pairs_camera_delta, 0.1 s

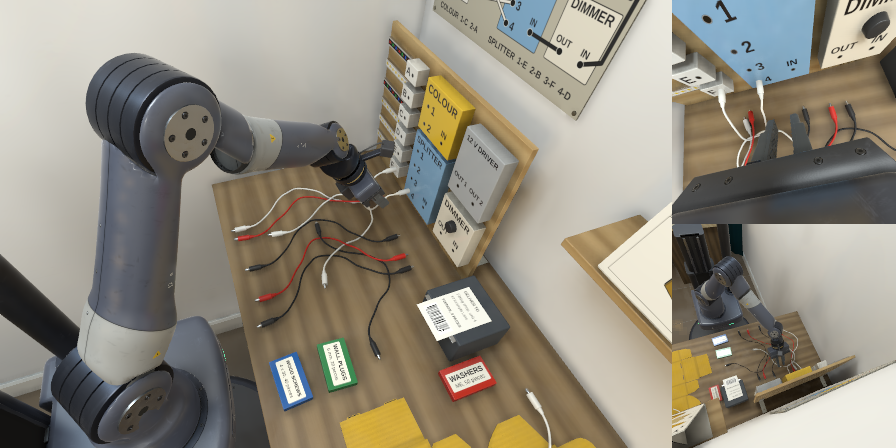R 96 -58 849, 52 36 77, 39 70 -59, 21. Base. Camera 719, 2 -65 -76

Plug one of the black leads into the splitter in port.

position x=+4 y=+49 z=+10 rotation rx=-0.5 ry=-0.7 rz=+0.0 | base forward=+0 left=+0 turn_left=+0.0
